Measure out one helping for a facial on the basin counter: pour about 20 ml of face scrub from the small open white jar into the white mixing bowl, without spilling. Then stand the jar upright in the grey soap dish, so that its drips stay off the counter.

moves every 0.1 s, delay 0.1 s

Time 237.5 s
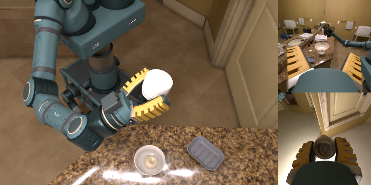C555 R507618327580447527469501595049e418683369 L574610435445507417418511556087e540568519

R501656500e503542532
R501575503e492508507
R499462500
R500372499
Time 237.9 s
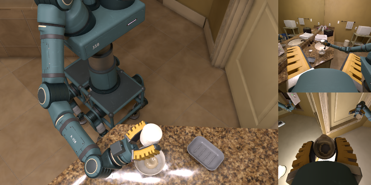C555 R507668325579444526469500595049e417698379 L574610434445507417417511555087e539568519

R500344502e491438461
R500358503e513446469
R500463501e519501499
R500580498e514553529
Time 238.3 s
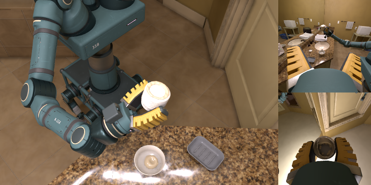C555 R507616326580446527468501595049e417680368 L574610435445507417418511556087e539568519

R499652495
R501657499e503549536
R501607503e495519515
R499495501
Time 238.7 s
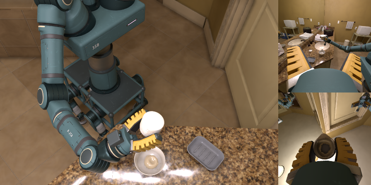C555 R507661325579445526469500595049e420701381 L574610434445507417418511556087e539568519

R500394499
R500342500
R501339503e506434462
R500431502e517483490
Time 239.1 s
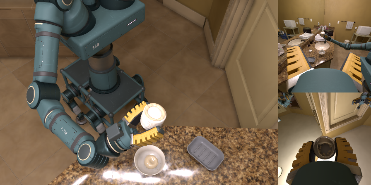C555 R507635325580446527469500595049e415688372 L573610434445507417418511556087e539569519

R500561500e514546524
R498642495e510574544
R500654498e505555538
R501625502e498525520
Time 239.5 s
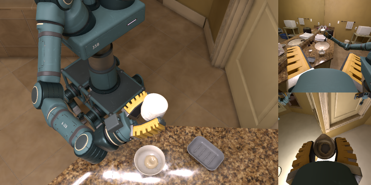C555 R507642325580445525469500595049e420695377 L574610434445507417417511556087e539569519

R500517502e486493495
R500415500
R500397501
R500448503
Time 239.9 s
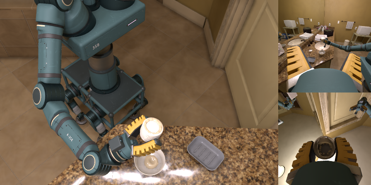C555 R507655325579445526469500595049e416696377 L574610434445507417418511556087e539569519

hold
hold
hold
hold
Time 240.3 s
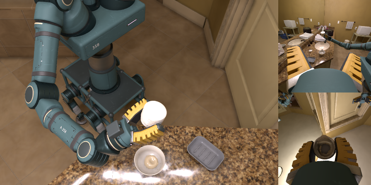C555 R507642326580445526469500595049e414691374 L574610434445507417418511556087e539569519

hold
hold
hold
hold
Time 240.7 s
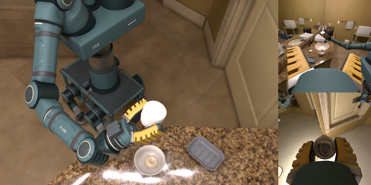C555 R507642326580445526469500595049e414691374 L574610434445507417418511556087e539569519

hold
hold
hold
hold
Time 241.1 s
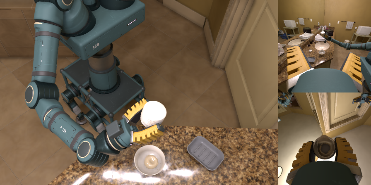C555 R507642326580445526469500595049e414691374 L574610434445507417418511556087e539569519

hold
hold
hold
hold
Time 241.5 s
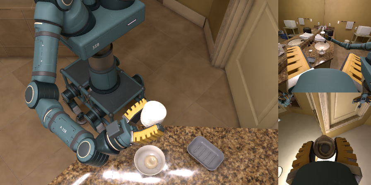C555 R507642326580445526469500595049e414691374 L574610434445507417418511556087e539569519

hold
hold
R500560499
R500619498
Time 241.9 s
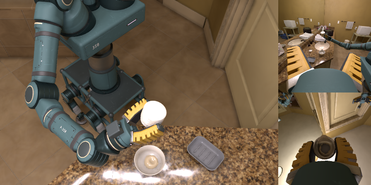C555 R507642326580445526469500595049e414691374 L574610434445507417418511556087e539569519

R500577499
R501462501
R500369502
R499342503e492437461
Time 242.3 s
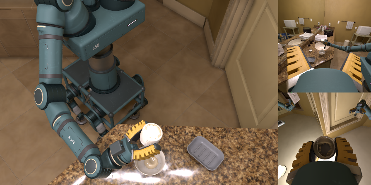C555 R507662325579445526469500595049e417698379 L574610434445507417418510556087e539569519

R500356502e515446469
R501462500e518498498
R500580499
R498649496
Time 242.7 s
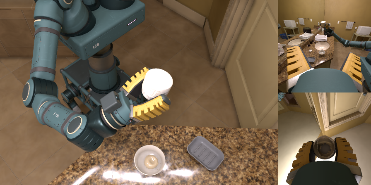C555 R508614326580447527469501595049e418680368 L574610435445507417418511556087e539568519

R500656498e506551536
R502607502e499521516
R500497502
R500393500
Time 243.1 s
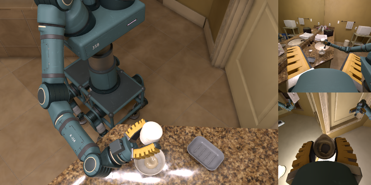C555 R507671326579444525469499595049e420702382 L574610434445507417417511556087e539569519

R499343500
R501342502e506434462
R500429502e517482489
R500560501e514545524
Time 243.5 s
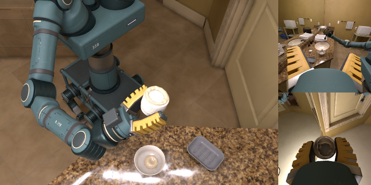C555 R507618325580446527468501595049e416680368 L573610434445507417418511556087e539568519

R498640496e510573543
R500655498e505555538
R501623502e498524519
R500517502e486492495
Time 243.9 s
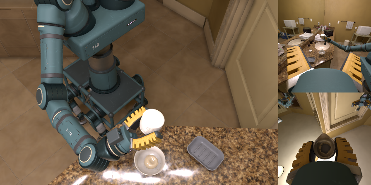C555 R507658325579445525469500595049e420700381 L573610434445507417418511556087e539569519

R500409499
R500349500e484442461
R501341502e504436462
R501402502e517469482
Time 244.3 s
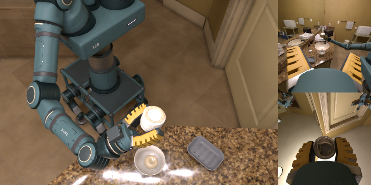C555 R507639325580446527469500595049e415689373 L573610434445507417418511556087e539568519

R500523500e516528515
R498625496e511570540
R499656497e506564542
R502645501e500534526
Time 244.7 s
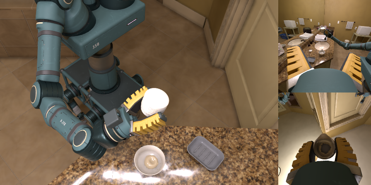C555 R507637325580445526469500595049e420693375 L574610435445507417418511556087e539568519

R501555502e491504504
R499437500
R499358500
R500334502e493431459
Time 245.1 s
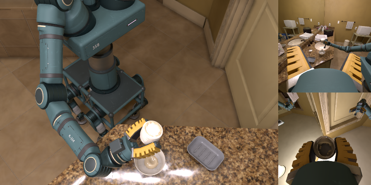C555 R507659325579445526469500595049e417698379 L574610434445507417418511556087e539569519

R501379502e513454474
R501497501e516515507
R499608497e512564536
R499656496e509571545
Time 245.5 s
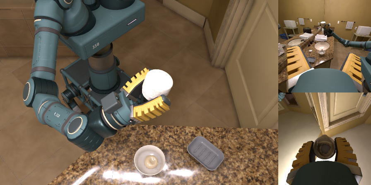C555 R508617327580447527469501595049e418682369 L574610435445507417418511556087e539568519

R501656500e503543532
R501575503e492508507
R499459500e482477484
R500372499e480451466
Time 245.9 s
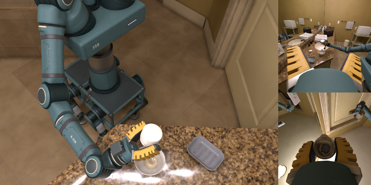C555 R507671326579444525469499595049e419702382 L574610434445507417417511555087e539569519

R500344501e491437461
R500358503e513447470
R500464501e519501499
R499583498e513555529
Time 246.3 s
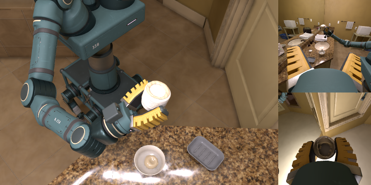C555 R507615326580446527468501595049e417679368 L574610435445507417418511556087e539568519

R499651495
R501656499e503549536
R501605503e496517515
R499497501e486488492
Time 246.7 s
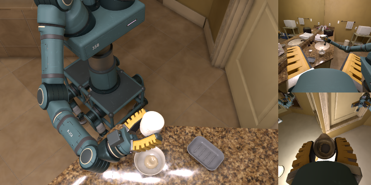C555 R507660325579445526469500595049e420701381 L574610434445507417418511556087e539569519

R500394499e482461471
R500345500e485437459
R501337503e505433461
R500435503e516484490
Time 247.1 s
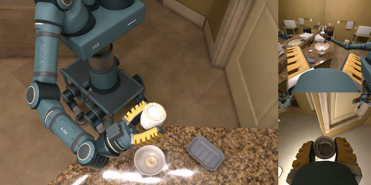C555 R507634325580446527469501595049e415687372 L573610434445507417418511556087e539569519

R500561500e513545524
R499642495e511574544
R500658498e506557539
R501625502e498525520
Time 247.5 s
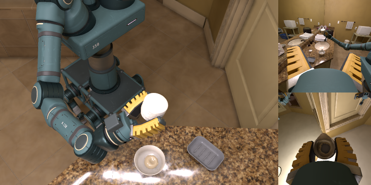C555 R507642325580445525470500595049e420695377 L574610434445507417418511556087e539569519

R500519502e486492495
R500414499e480465475
R500397501
R500450503
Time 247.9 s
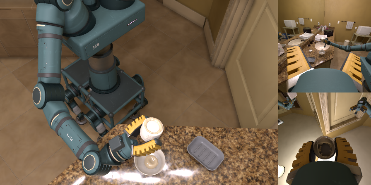C555 R507654325579445526469500595049e416695377 L574610434445507417418511556087e539568519

hold
R500501498
hold
hold
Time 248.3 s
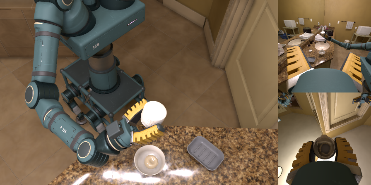C555 R507642326580445526469500595049e414691374 L574610434445507417418511556087e539569519

hold
R500561498
R500620498
R500579500
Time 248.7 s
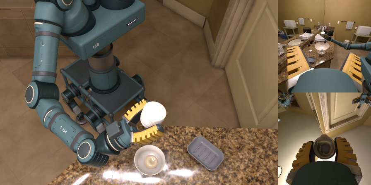C555 R507658326580446526469500595049e417699380 L574610435445507417418511556087e539569519

R502458501
R500371501
R499340503e492437461
R500357502e515447470
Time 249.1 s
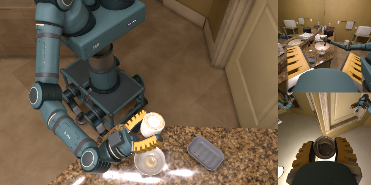C555 R507647325580446526469500595049e415692375 L574610434445507417418511556087e539568519

R501461500e518498497
R500581498
R498650496
R500658499e506552537
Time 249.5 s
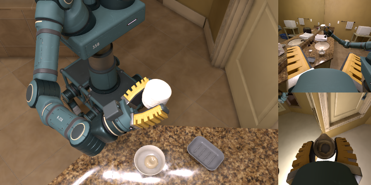C555 R507636326580445526469500595049e419696377 L574610435445507417417511555087e539569519

R502609502e499521518
R500494502
R500393500
R499343500
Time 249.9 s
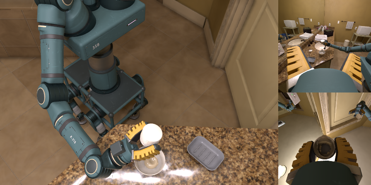C555 R507666325579445525469500595049e418700381 L574610434445507417417511556087e539569519

R500342502e506434462
R500432502e517484490
R500558500e514544523
R499642495e510574544
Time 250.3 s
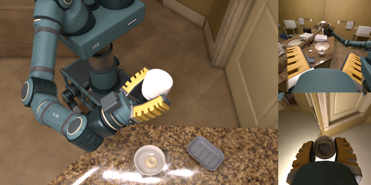C555 R507613327580447527468501595049e418679368 L574610435445507417418511556087e540568519

R500656498e506556539
R501625502e498525520
R500516502e486492494
R500411500
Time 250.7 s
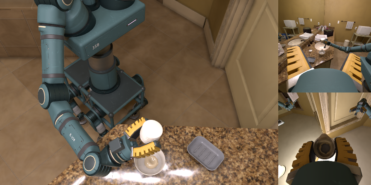C555 R507670326579444525469500595049e420702382 L574610434445507417418511556087e539568519

R500349500e484442462
R500336502e503434461
R500405502e517470483
R500524501e516529515
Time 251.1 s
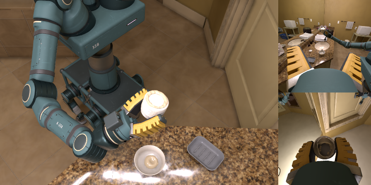C555 R507622325580446527468501595049e416682369 L573610435445507417418511556087e539568519

R499625496e511570540
R500656497e507563542
R501647501e501535527
R501556502e491504504
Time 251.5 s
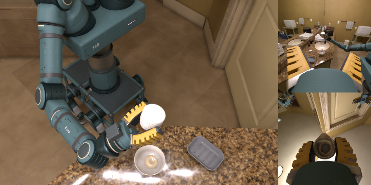C555 R507660325579445526469500595049e420702382 L574610434445507417418511556087e539568519

R499439500
R500360500
R500339502e494433460
R500375502e513453473
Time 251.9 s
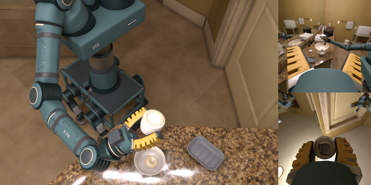C555 R507644325580446526469500595049e415692374 L574610434445507417418511556087e539568519

R500495501e516514507
R499608497e512564536
R499654496e509569544
R501653500e503541530
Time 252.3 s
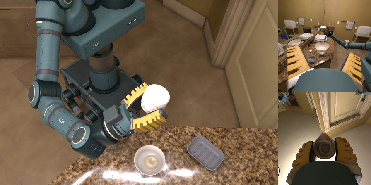C555 R507633326580446526469500595049e419691374 L574610435445507417417511555087e540568519

R501577503e492509507
R499459500
R500372499
R500343501e491437461
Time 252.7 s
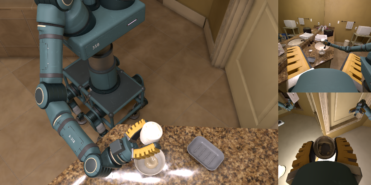C555 R507662325579445526469500595049e417698379 L574610434445507417417511556087e539568519

R501357503e513446469
R500462501e519500498
R499580499e514554529
R498650495
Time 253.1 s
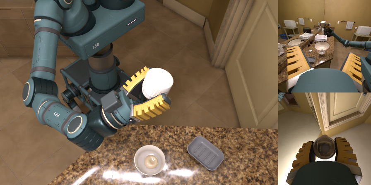C555 R508614327580447527469501595049e419681368 L574610435445507417418511556087e539568519

R501656499e503548535
R502608502e495518515
R500493501
R500393500
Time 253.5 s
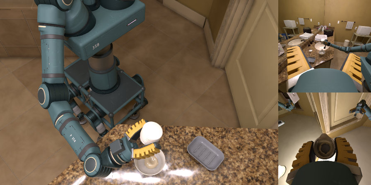C555 R507671326579444525469500595049e420702382 L574610434445507417417511556087e539569519

R499344501
R500340502e506434462
R500430502e517483489
R500559500e515545524
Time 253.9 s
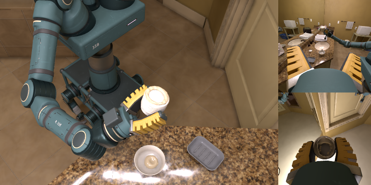C555 R507612326580446528468501595049e418679368 L573610435445507417418511556087e539568519

R499642495e511575544
R500654498e506554538
R501627502e497525520
R500518502e486492495
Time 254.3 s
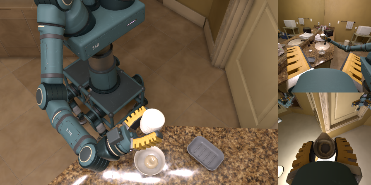C555 R507658325579445526469500595049e420700380 L573610434445507417418511556087e539569519

R500414499
R500397501
R500450503
hold
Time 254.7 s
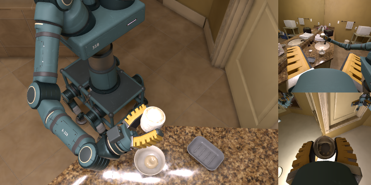C555 R507644326580446527468501595049e415691374 L573610434445507417418511556087e539568519

hold
hold
hold
R500509500
